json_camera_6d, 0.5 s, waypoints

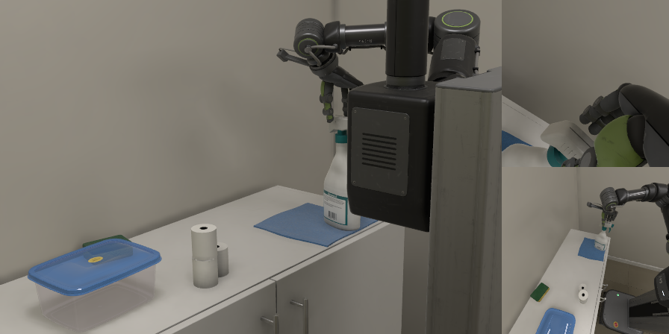R 206 -123 1660, 3 96 27, 80 -18 58, 44, tips 16 20 114, 25 82 113, 6 80 114, -11 80 111, -28 79 98. Camera 607, -3 -96 -27
{"arm": {"position": [0.206, -0.123, 1.660], "rotation": [-0.605, -0.199, 0.771, 0.796, -0.184, 0.577], "gripper": 0.044, "thumb": [0.016, 0.020, 0.114], "index": [0.025, 0.082, 0.113], "middle": [0.006, 0.080, 0.114], "ring": [-0.011, 0.080, 0.111], "little": [-0.028, 0.079, 0.098]}}

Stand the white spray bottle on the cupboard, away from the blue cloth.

{"arm": {"position": [0.206, -0.108, 1.664], "rotation": [-0.622, -0.194, 0.758, 0.782, -0.187, 0.594], "gripper": 0.031, "thumb": [0.016, 0.029, 0.114], "index": [0.025, 0.082, 0.114], "middle": [0.006, 0.070, 0.114], "ring": [-0.011, 0.071, 0.111], "little": [-0.028, 0.077, 0.098]}}
